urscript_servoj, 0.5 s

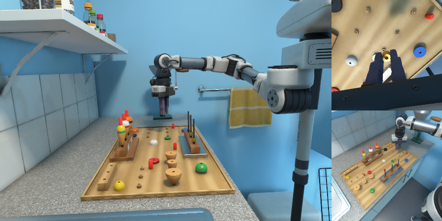R joints 71 108 -82 103 -71 93 -119, 702 -140 115, 1 0 -100, -46 -89 0, 14. Torso joints 625. Base. Camera 494 776 299, 21 -96 -19, -98 -21 -3
servoj([1.2429, 1.8763, -1.4386, 1.8046, -1.2447, 1.6167, -2.0758])
rq_move(222)
set_torso([0.625])
set_base([0.000, 0.000, 0.0000])

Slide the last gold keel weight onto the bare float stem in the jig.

servoj([1.3084, 1.8862, -1.2899, 1.9958, -1.1668, 1.6830, -2.2840])
rq_move(255)
